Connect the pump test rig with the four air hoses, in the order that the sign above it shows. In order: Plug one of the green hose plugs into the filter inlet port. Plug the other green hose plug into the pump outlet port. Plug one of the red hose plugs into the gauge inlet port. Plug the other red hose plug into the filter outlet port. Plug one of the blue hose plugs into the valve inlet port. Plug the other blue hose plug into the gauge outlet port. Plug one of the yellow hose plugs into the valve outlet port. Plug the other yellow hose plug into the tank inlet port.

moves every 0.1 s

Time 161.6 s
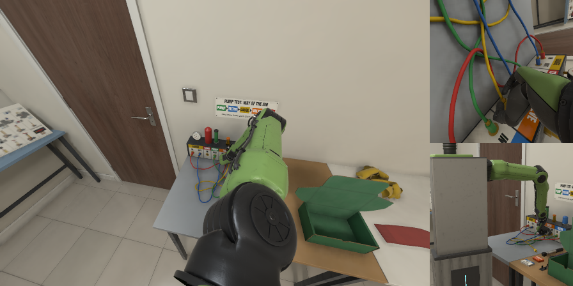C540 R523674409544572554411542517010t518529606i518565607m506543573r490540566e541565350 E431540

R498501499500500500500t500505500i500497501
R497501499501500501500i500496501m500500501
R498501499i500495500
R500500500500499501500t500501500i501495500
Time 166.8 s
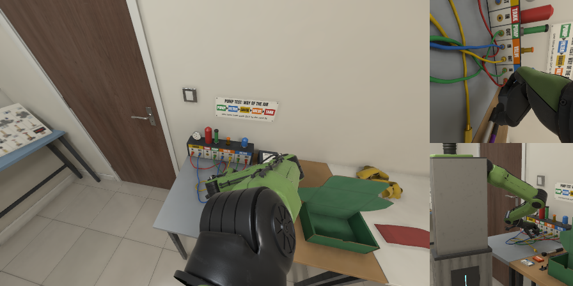C540 R530667365573568509497491600013t517527606i517567608m506543574r490540566e559597328 E431540

R506515467499518502500
R503508482499510500500
R501503494
hold
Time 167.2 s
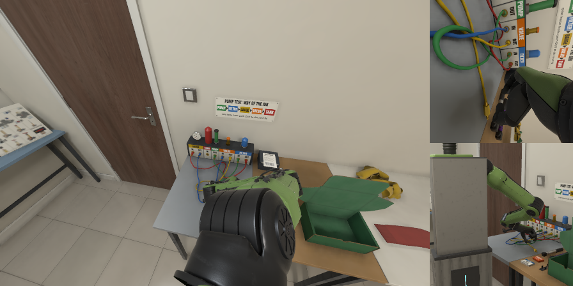C540 R532671355572569495514492599013t517527606i517567608m506543574r490540566e559605322 E431540

R500500500500500500500
R500499500
R500494500e500495500
R500486500e500486500
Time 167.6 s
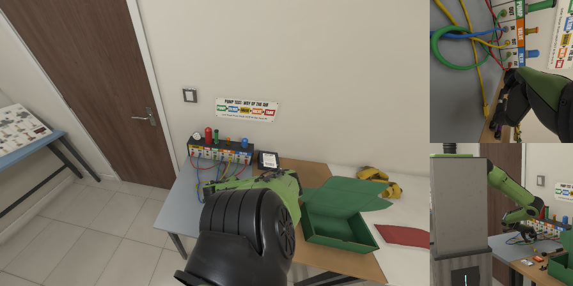C540 R532671355573569495514492599013t517527606i517567608m506543574r490540566e559606321 E431540

R500480500e500480500
R500478500e500478500
R500482500e500481500
R500490500e500489500
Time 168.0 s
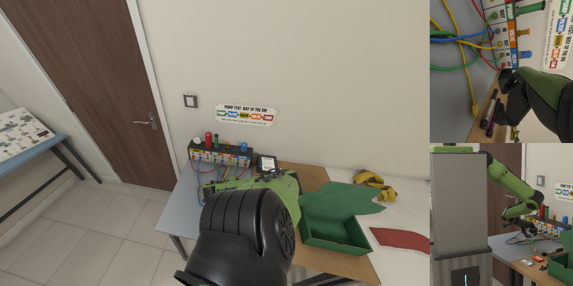C540 R532671356572569495514492599013t517527606i517567608m506543574r490540566e559606322 E431540

R500497500
hold
hold
hold
R502506500498496502500
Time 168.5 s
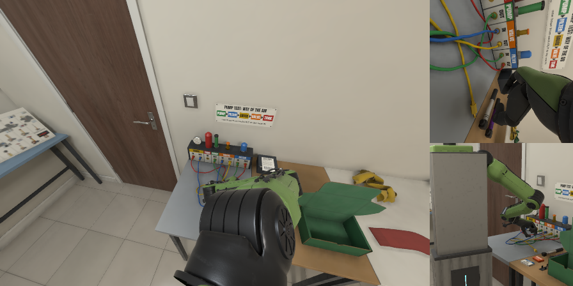C540 R532671355573569495514492599013t517527606i517567608m506543574r490540566e559605321 E431540

R506514500496494503500
R514520497497501500500
R520521493499510497500
R516513492501514495500
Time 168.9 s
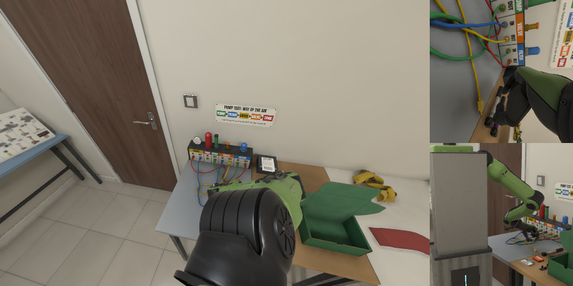C540 R537679354572569491516496599013t517527606i517567608m506543574r490540566e560607318 E431540

R509503494502513495500
R503499497502507497500
hold
R500499499
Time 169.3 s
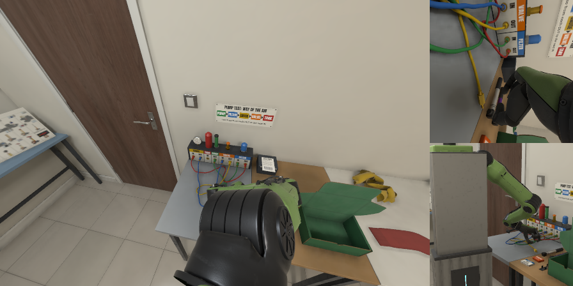C540 R540679352574565484527493596013t517527606i517567608m506543574r490540566e558610317 E431540

hold
R500501500499501499500
R501509501498503499500
R502516501496505498500
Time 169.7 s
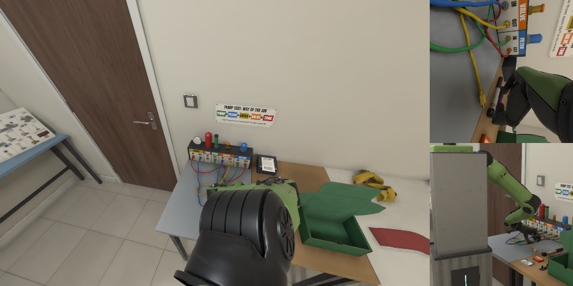C540 R540681352574564482529494596013t517527606i517567608m506543574r490540566e557612316 E431540

R502519502496505498500
R502518501496505499500
R501516501498503501500
R501513500499501502500
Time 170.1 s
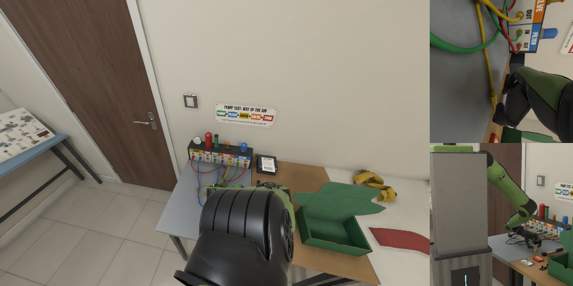C540 R541688352574562473535499594013t517527606i517567608m506543574r490540566e552617314 E431540

R500510500500501502500
R500508499500501502500
R500507500500500502500
R500506500500500502500
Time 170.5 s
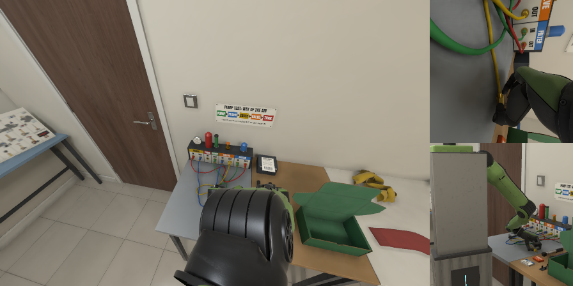C540 R541692352572564472536500593013t517527606i517567608m506543574r490540566e551618313 E431540

hold
hold
hold
Rt501505501i501495500
hold
